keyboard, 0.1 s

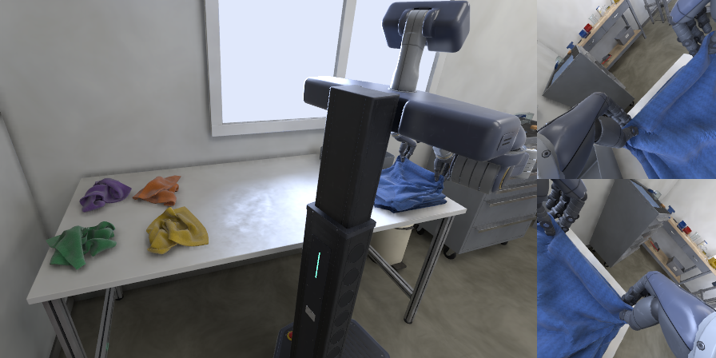R 775 564 1169, 0 100 0, 81 0 59, 3, tips 10 32 125, 22 50 126, 4 51 127, -12 47 122, -28 48 109. L 705 561 1364, 1 100 0, -100 1 -9, 0, tips 23 -36 125, 22 -53 127, 5 -49 126, -11 -43 120, -27 -49 109. Base. Camera 1491, 2 46 89, 100 -4 0

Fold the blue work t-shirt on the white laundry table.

R> d4 f6 w2 j1 x3 L> d4 f6 w1 j1
